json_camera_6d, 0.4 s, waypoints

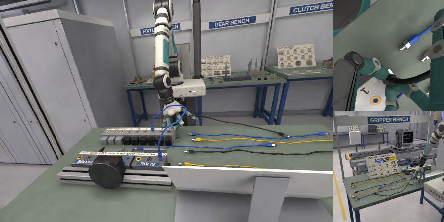R 66 84 814, 34 87 35, -16 42 -89, 12, tips 0 -14 132, 98 -32 141, 7 11 131, -5 13 132, -97 -32 142. Base. Camera 473, -11 -91 -41
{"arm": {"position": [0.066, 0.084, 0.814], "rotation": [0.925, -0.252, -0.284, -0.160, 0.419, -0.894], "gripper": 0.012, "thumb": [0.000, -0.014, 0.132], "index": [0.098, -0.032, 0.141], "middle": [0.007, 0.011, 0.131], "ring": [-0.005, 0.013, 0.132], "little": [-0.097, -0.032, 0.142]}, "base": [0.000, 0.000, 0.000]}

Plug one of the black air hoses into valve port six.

{"arm": {"position": [0.066, 0.083, 0.814], "rotation": [0.926, -0.250, -0.283, -0.160, 0.420, -0.894], "gripper": 0.000, "thumb": [0.000, -0.004, 0.124], "index": [0.100, -0.032, 0.140], "middle": [0.002, 0.004, 0.125], "ring": [-0.003, 0.004, 0.125], "little": [-0.100, -0.032, 0.140]}, "base": [0.000, 0.000, 0.001]}
